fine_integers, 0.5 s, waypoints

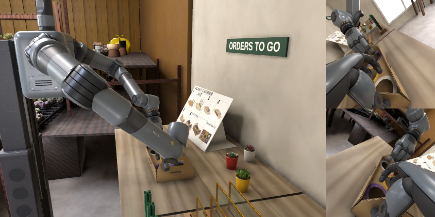R 468 -234 67, -2 15 -99, -3 99 15, 39, tips 16 8 115, 27 84 117, 6 44 75, -13 40 67. L 463 -58 71, 1 -13 -99, -2 99 -13, 39, tips 17 -8 116, 27 -84 117, 6 -43 74, -13 -40 67. Base. Camera 285 -1101 540, 20 94 -26, 98 -21 -1
46784,-23371,6712,471,-31106,-2405,3887,1648,847,11543,2717,8407,11719,560,4363,7508,-1309,4021,6724,46256,-5795,7137,-396,31291,-2041,3918,1665,-820,11550,2722,-8440,11663,560,-4335,7447,-1312,-4049,6686,0,0,0

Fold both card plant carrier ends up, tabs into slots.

48413,-23531,6766,486,-31131,-2384,2414,1747,1238,11546,2714,8411,11715,560,4360,7440,-1310,4020,6751,47937,-6420,7359,-391,31243,-2088,2429,1679,-1212,11513,2685,-8441,11667,560,-4336,7457,-1321,-4064,6644,0,0,1
